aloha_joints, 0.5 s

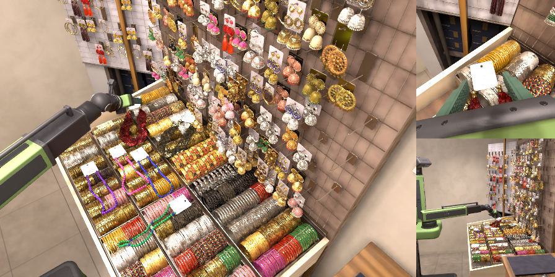R joints -25 143 18 -41 134, 806 404 891, 60 50 -63, 78 -55 30, 70. Torso joints 551. Camera 468 -665 1760, 40 57 -72, 81 -58 0
[-0.429, 0.143, 0.319, -0.722, 2.336, 0.64, 0.551]

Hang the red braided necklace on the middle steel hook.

[-0.448, 0.180, 0.240, -0.816, 2.406, 0.64, 0.551]
